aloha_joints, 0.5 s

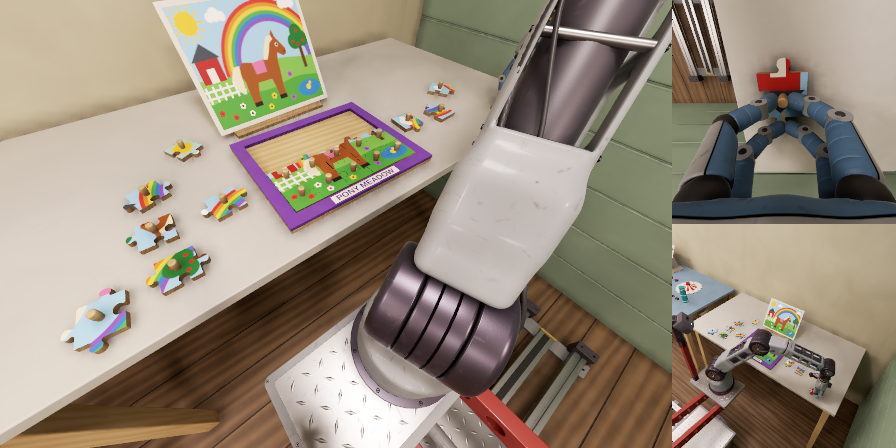R joints 68 36 73 0 70 -70, 552 -607 24, 0 -1 -100, 100 2 0, 7, tips 18 -12 147, 18 11 147, -18 7 146, -18 -5 146. Torso joints 124. Base. Camera 301 146 328, 49 -36 -79, -59 -81 0
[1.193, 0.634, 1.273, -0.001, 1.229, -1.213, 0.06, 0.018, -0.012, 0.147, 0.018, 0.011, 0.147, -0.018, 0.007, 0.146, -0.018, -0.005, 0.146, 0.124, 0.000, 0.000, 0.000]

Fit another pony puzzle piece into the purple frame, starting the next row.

[1.187, 0.608, 1.232, -0.001, 1.298, -1.226, 0.00, 0.018, -0.008, 0.145, 0.018, 0.004, 0.144, -0.018, 0.003, 0.144, -0.018, 0.000, 0.144, 0.124, 0.000, 0.000, 0.000]
